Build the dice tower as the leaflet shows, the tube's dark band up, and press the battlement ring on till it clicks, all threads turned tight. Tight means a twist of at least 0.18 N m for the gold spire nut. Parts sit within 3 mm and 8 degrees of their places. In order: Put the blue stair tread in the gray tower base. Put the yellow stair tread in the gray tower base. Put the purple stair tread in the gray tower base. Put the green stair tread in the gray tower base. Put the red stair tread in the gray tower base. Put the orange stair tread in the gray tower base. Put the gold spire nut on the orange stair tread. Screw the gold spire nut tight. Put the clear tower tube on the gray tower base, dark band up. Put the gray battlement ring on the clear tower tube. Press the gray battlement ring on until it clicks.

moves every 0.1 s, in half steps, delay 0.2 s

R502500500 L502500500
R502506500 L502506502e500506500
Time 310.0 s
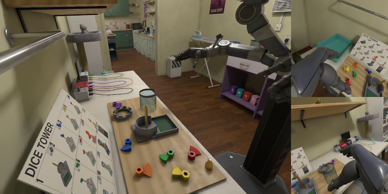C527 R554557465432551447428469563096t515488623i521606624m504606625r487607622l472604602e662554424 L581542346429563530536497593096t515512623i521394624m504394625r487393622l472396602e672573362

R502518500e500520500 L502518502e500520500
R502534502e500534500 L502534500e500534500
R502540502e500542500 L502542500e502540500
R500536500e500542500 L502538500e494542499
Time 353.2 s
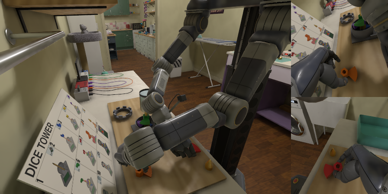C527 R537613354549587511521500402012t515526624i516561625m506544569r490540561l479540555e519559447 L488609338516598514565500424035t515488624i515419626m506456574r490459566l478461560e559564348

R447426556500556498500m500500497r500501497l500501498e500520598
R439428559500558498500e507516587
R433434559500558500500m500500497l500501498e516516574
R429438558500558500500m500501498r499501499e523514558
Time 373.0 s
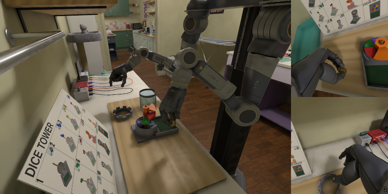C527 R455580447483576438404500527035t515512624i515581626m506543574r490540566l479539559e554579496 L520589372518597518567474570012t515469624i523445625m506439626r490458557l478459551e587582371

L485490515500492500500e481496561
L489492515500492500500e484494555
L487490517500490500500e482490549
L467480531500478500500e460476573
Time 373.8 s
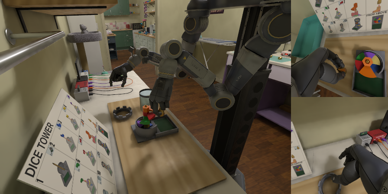C527 R455580446482576438404500527035t515512624i515581626m506543574r490540566l479539559e554579496 L507582383513597523548474584012t515469624i523445625m506439626r490458556l478458550e574576395

L469490534500470502500t501487496e476460548
L484496519500484502500i499505498m500510495e488476529
Lt500489497i500504499m500509496
Lt500491498i500502499m499508496
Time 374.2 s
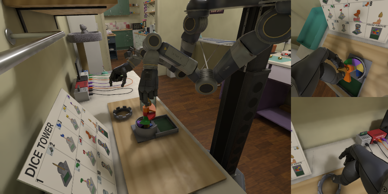C527 R455580447483576438404500527035t515512624i515581626m506543574r490540566l479539559e554579496 L496578394506597525523474594012t515469624i523446625m506439626r490457556l478458550e565565410

L502498498
L502498496
L506494478507514509500e508508497
L514486453517532517500e519520484
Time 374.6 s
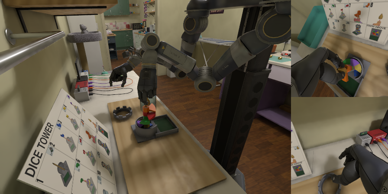C527 R455580447483576438404500527035t515512624i515581626m506543574r490540566l479539559e554579496 L495578395505597525521474594012t514469624i524446624m506439626r490457556l478458550e564564411

L517482439520542522500
L517480437520546524500t501489497m500509496
L515480439520546524500t501488497i499503500
L515480439520544524500t501486496i499503499m500510495
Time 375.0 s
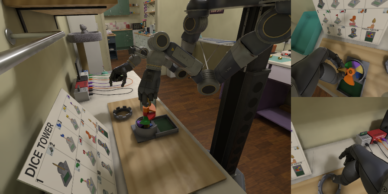C527 R455580447482576438404500527035t515512625i515581626m506543574r490540566l479539559e555579496 L497576387501594534542468585012t514469624i524446624m506439626r490457556l478458550e567568407

L515482439518544524500
L515482439518544524500t501486496i499504498m500512495
L515482439520544524500i499504499
L513480441520544526500
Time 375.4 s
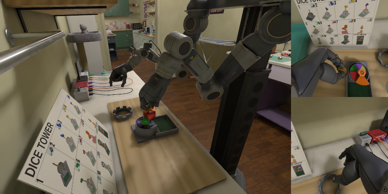C527 R455580447483576438404500527035t515512624i515581626m506543574r490540566l479539559e555579496 L500572375499588548573468560011t514469624i523446625m506439626r490457556l478458550e566570400

L504476446512534523500e483510414
L503484466507520515500e530538382
L511502487508516505500t501487496i500503499m500511495e546534405
L513504493510514503500t501486496e522512452
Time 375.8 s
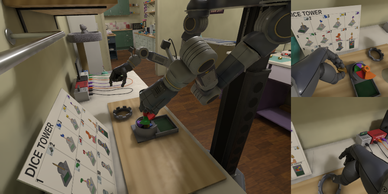C527 R455581447483576438404500527035t515512624i515581626m506543574r490540566l479539559e555579496 L501567362500581558592478531011t514469624i523447625m506439626r490457556l478458550e559570386

L509498489508512505500i499503499e500500476
L505494484507512507500e498498474
L503492482507514509500e503498464
L507490468511524513500e511496437
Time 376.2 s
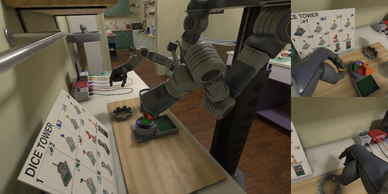C527 R455580446482576438404500527035t515512625i515581626m506543574r490540566l479539559e555579496 L503567359504578563596479519011t514469624i524447625m507439626r490457556l478458550e564574373

L510486451516536519500t501488496m499510495e517492409
L513482441520542524500t502487496e518482397
L513482443520540524500t502488497i500502499e520474401
L508494481505512506500t502487497i500503499m499511495e533492442
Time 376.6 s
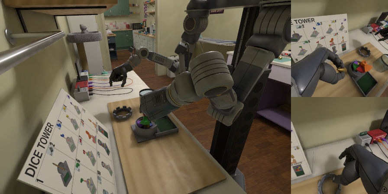C527 R455580447482576438404500527035t515512624i515581626m506543574r490540566l479539559e555579496 L504564352509573568599488499011t514469624i523447625m507439626r490457556l478458550e566573359

L498508530489476487500t501486496m499512494e543516493
L493514560482460478500t501488496i499502499e538528527
L493514566480456478500t501490497m500510495e525526538
L491516563480454478500t501488497
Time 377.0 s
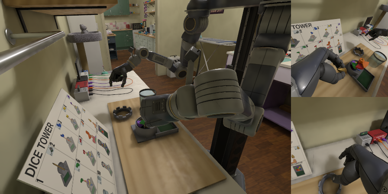C527 R455580446483577438404500527035t515512624i515581626m506543574r490540566l479539559e555579496 L505564348512571570599493490011t514469624i524447625m506439626r490457556l478458550e573572347

L489516559480454478500t501487496m500512494
L491514557482456476500t501486496i499503499
L491514559482456476500
L491516559480456476500m500511495
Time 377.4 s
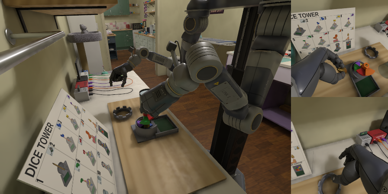C527 R455580447483576438404500527035t515512624i515581626m506543574r490540566l479539559e554579496 L502568362503580560594477526011t514469624i523447625m506439626r490457556l478458550e577577355

L491516559480456476500
L490512547483462483500
L493508534487472487500
L496506528491478489500t501488497i500502500
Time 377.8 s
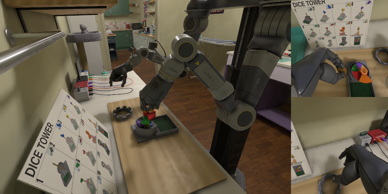C527 R455580447482576438404500527035t515512625i515581626m506543574r490540566l479539559e554579496 L500572374499588548574468559011t514469624i523447625m506439626r490457556l478458550e573576359

L494504530493482491500t500491498i500501500m500509496e467474467
L493502534493482491500e455448416
L498506526491480489500t500490497m500511494e445420391
L500512520491480487500t501488496m500512494e445414413
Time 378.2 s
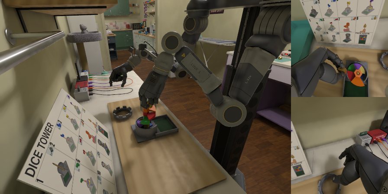C527 R455580447482576438404500527035t515512624i515581626m506543574r490540566l479539559e554579496 L498573382499591541560468574011t514469624i523447625m506439626r490457556l478458550e566573358

L499512518493480487500t501486496i500502499e446422447
L498508526493478487500t501485496m499511495e442424473
L495510540487470485500e422404498
L490512549484464481500e412392527
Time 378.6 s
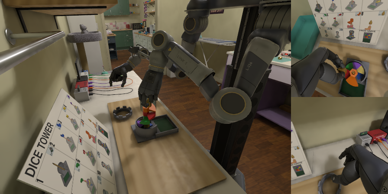C527 R455580446483576438404500527035t515512624i515581626m506543574r490540566l479539559e555579496 L497576387501594534545469584011t514469624i524447625m507439626r490457556l478458550e554556341

L491508535489472487500t501486496m499512494e441428529
Le479474514
L504498500t501489497i499501500m500511495
Lt501491497i499500500m500509495
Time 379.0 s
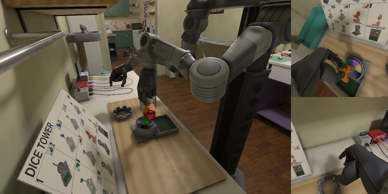C527 R455581447482576438404500527035t515512624i515581626m506543574r490540566l479539559e555579496 L495579395505597525522475594011t514469624i524447625m506439626r490457556l478458550e539537344

Lt501491498
hold
Lm500511495
Re502504478
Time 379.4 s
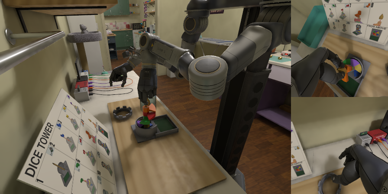C527 R455580446482576438404500527035t515512624i515581626m506543574r490540566l479539559e554580496 L495578395505597525521474594011t514469624i523446625m506439626r490457556l478458550e538536344

Re505508460
Re503508462
Re503508468
Re500506470
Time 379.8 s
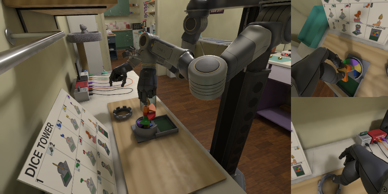C527 R455580447483576438404500527035t515512624i515581626m506543574r490540566l479539559e555580491 L495578395505597525521474594012t514469625i523446625m507439626r490457556l478458550e538536344

Re500504472
R502498500e500502476
Re500502478
Re500502478
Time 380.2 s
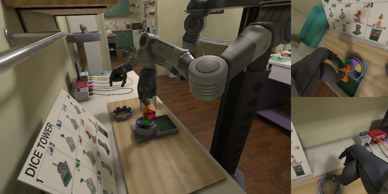C527 R455581447483576438404500527035t515512625i515581626m506543574r490540566l479539559e556582484 L495578395505597525521474594012t514469625i523446625m507439626r490457556l478458550e538536344

Re500502478
Re500502480
Re500500480
hold
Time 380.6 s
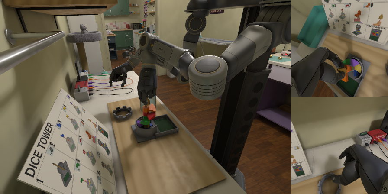C527 R455580447483576438404500527035t515512624i515581626m506543574r490540566l479539559e556582479 L495578395505597525521474594012t514469625i523446625m507439626r490457556l478458550e538536344

R508496499498502500500e505502484
R526490498492510497500 L502496500
R553484492486518495500 L502492500496500502500e492480499
R583488491481526492500 L502490502488500505500e481462507
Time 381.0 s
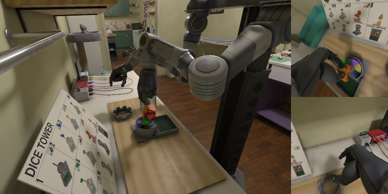C527 R455580447482576438404501528035t515512624i515581626m506543574r490540566l479539559e557582476 L495579395505597525521474594012t514469625i523446625m507439626r490457556l478458550e539536344

R604498482477530492500 L500490504479500508500e474458518
R608506477474532494500 L500492506475500510500e474456524
R603514468474534494500 L498492506477500508500e476458528
R598518456474534496500 L498496502488500505500t502490497i500499500e487474515
